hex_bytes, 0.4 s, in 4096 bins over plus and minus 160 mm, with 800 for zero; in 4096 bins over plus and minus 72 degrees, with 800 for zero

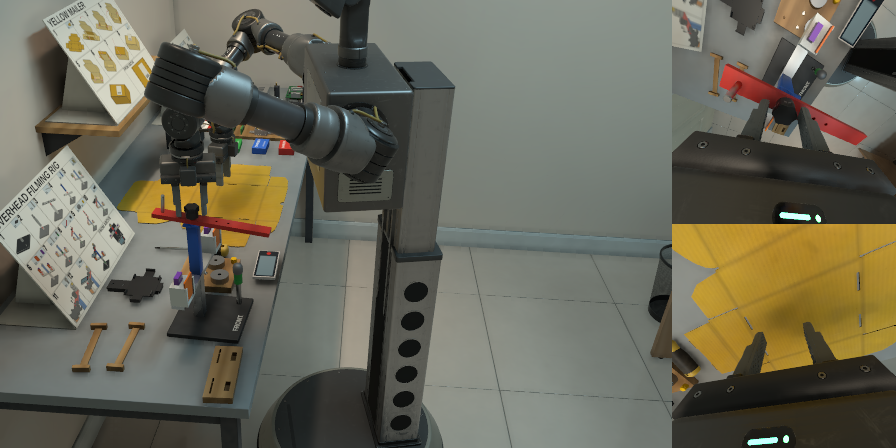R -304 904 1813, 0 100 0, 20 0 98, 53. L -283 708 1261, 0 100 0, 98 1 18, 42. Base. Camera 1002, 2 50 86, 100 -4 0

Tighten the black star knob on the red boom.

8008008008008008008598038048027F98025D7F7E800800800
